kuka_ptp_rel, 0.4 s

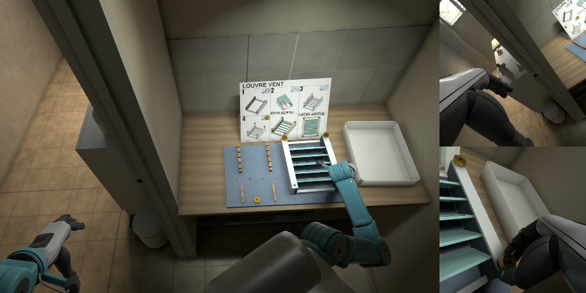R joints -28 31 60 123 15 -103 66, 162 -645 96, 1 0 -100, -20 -98 0, 22, tips 14 28 124, 21 64 125, 4 64 125. L joints 125 37 -47 81 95 -115 19, 435 217 578, 0 0 -100, -82 57 0, 96, tips 15 12 123, 21 -106 124, 4 -106 125. Torso joints 295. Base. Camera 73 108 1216, 43 -38 -82, -71 -70 -4

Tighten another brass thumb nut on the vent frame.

R: PTP_REL {A1 -0.60, A2 -0.26, A3 0.20, A4 0.30, A5 0.44, A6 1.13, A7 -1.06}
R: GRIP(23.0)
R: SET_thumb({thumb_x -0.5, thumb_y -0.9, thumb_z -0.8})
R: SET_middle({middle_x 0.0, middle_y 1.9, middle_z 0.0})
L: PTP_REL {A1 -0.02, A2 -0.04, A3 -0.03, A4 -0.08, A5 -0.05, A6 0.03, A7 -0.06}
